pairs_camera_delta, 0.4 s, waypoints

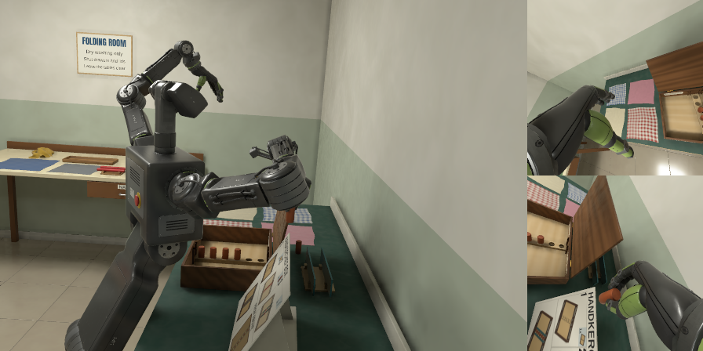R 83 95 1415, -5 97 23, 55 -17 82, 17, tips 15 29 124, 24 60 125, 6 63 125, -10 43 56, -22 42 51. L -233 -319 1908, -6 97 23, -88 5 -48, 96, tips 15 12 123, 21 -106 124, 4 -106 125, -13 -107 122, -28 -104 102. Base. Camera 777, 6 -97 -23

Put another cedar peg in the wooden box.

R: position x=-99 y=+11 z=+129 rotation rx=-1.0 ry=+16.0 rz=+4.5 grip=-14 thumb thumb_x=+2 thumb_y=+24 thumb_z=-8 index index_x=-2 index_y=-10 index_z=-4 middle middle_x=+0 middle_y=-11 middle_z=-5 ring ring_x=+0 ring_y=+0 ring_z=+0 little little_x=+1 little_y=-1 little_z=+1 | L: position x=+0 y=+1 z=+3 | base forward=+0 left=+0 turn_left=+0.0
